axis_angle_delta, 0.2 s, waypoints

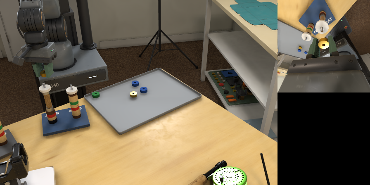R 392 -79 214, 0 1 -100, -54 -84 0, 27. Base. Camera 1396 -92 729, -79 28 -55, 36 93 -4

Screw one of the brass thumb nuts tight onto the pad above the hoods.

position: -0.1 0.0 -0.1; rotation: -0.52 -0.15 -0.84 0.7; gripper: 2.1
base: 0.0 0.0 0.0
